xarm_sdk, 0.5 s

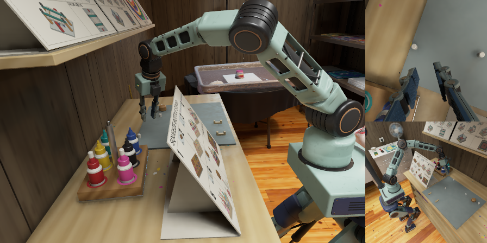R 603 -251 987, 20 -31 -93, -83 -55 1, 30. Base. Camera 432 651 1342, 4 -92 -40, -100 -1 -7
arm.set_servo_cartesian([603.2, -250.6, 986.6, 179.6, -21.8, -56.3])
arm.set_gripper_position(186)
base.move(0.0, 0.0, 0.0)

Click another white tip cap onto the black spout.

arm.set_servo_cartesian([595.5, -370.9, 951.7, 179.9, -22.4, -65.8])
base.move(-0.1, 0.1, 0.0)
